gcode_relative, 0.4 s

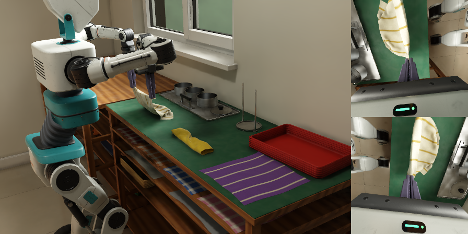R 400 -91 137, 5 0 -100, 100 -3 5, 1. L 407 135 136, 4 0 -100, -100 3 -4, 2. Base. Camera -401 -1705 702, 46 81 -35, 86 -51 -5

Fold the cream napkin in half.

T1 G91 G1 X-15.9 Y1.1 Z-14.9 A0.1 B2.0 C0.0 S0.0
T2 G91 G1 X-16.5 Y0.0 Z-14.4 A0.3 B2.2 C0.0 S0.0
